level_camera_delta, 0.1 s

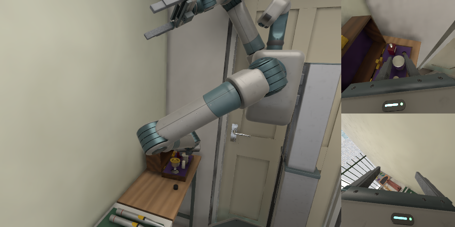R -69 -114 703, -77 42 -47, -25 48 84, 128. L 106 571 1061, -5 70 72, 100 0 6, 44. Camera 661, 1 28 96, 100 -3 0

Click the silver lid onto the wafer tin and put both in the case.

R500500500 L500502500500500500490
